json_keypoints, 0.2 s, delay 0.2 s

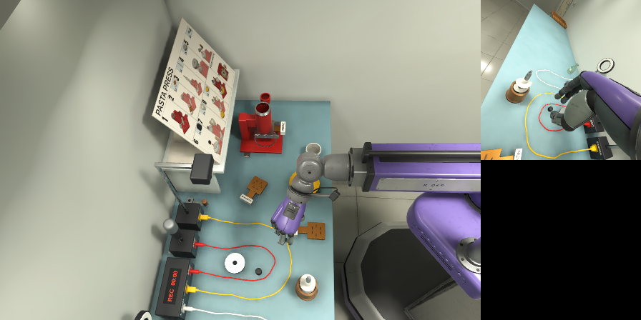R 254 514 992, -3 7 -100, -49 87 8, 25, tips 15 28 122, 24 67 123, 6 67 123, -9 31 78, -18 32 70. Base. Camera -31 706 1992, 50 -16 -85, -48 -87 -12
{"arm": {"points": [257.6, 505.7, 1111.4, 264.4, 495.0, 990.0, 242.6, 533.9, 993.5], "thumb": [15.0, 27.5, 121.9], "index": [24.0, 67.0, 122.6], "middle": [6.3, 67.4, 122.6], "ring": [-8.7, 31.5, 78.1], "little": [-18.3, 32.4, 70.1]}, "base": [0.0, 0.0, 0.000]}

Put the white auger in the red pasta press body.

{"arm": {"points": [162.3, 527.3, 1097.4, 175.5, 512.0, 977.1, 146.8, 546.0, 977.8], "thumb": [14.8, 26.9, 121.9], "middle": [6.3, 67.3, 122.6], "ring": [-8.7, 31.4, 77.4], "little": [-17.8, 31.8, 70.1]}, "base": [0.1, 0.1, 0.000]}
